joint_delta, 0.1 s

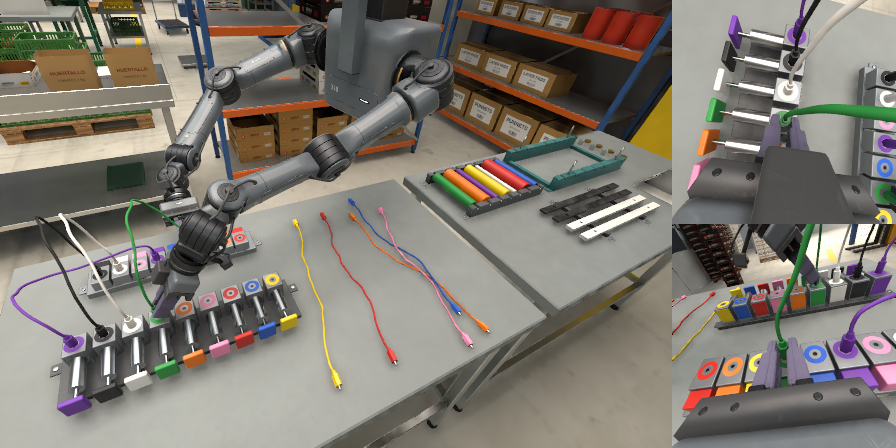R joints 71 19 -107 54 3 35 -106, 672 27 72, 24 91 -35, 97 -25 0, 14. L joints 58 -15 28 41 31 -57 -59, 803 200 89, 55 -15 -82, -26 -97 0, 14. Torso joints 447. Base. Camera 822 706 678, -54 -53 -65, -74 67 7

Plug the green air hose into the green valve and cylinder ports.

R495506489516491481499486 L478496497504508497497486 T499
